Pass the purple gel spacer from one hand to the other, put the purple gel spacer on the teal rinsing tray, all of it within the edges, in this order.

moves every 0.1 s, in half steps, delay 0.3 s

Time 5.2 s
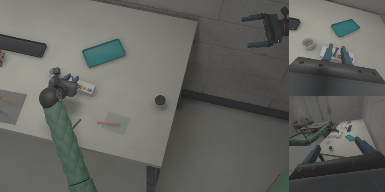C561 R591857516401509492492495600110e687943443 L418915504528556578594500467027e448933353

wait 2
R490498497498502498460 L500490496
R478500498492502497460 L500482496
R460504498483504496460 L498468496
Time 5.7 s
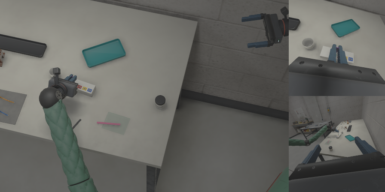C561 R591857516401509492492495600110e687943443 L418915504528556578594500467007e448933353

R441508498477508494460 L500456498
R425510497471510491466 L502444498500502504500
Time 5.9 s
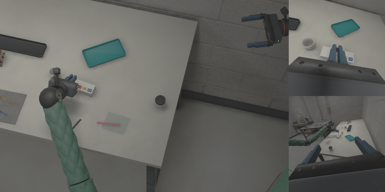C561 R590857516401509493492496600104e687943444 L418915504528556578594500467007e448933353

R413514496467512489500e477486528 L506440497503506508500
R409516497465512489500 L512444499505510514500
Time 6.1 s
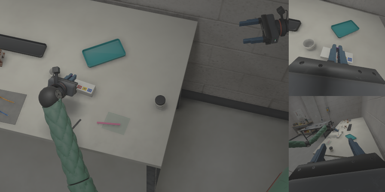C561 R586858516401511493493502600070e686942445 L418912503528556578594500467007e447932353

R407516497463512490500 L518452500508514519500e489476511
R407514499463512490500 L524454500510518525500
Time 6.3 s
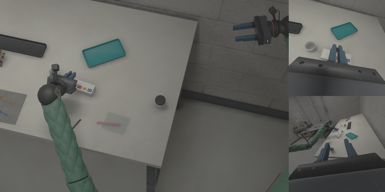C561 R579860516401513496497512599037e686940446 L418907504528556578594501466007e446929355

R409516497465512489500 L526462497511522527500
R409516497465512487500e445486535 L530464499511522529500
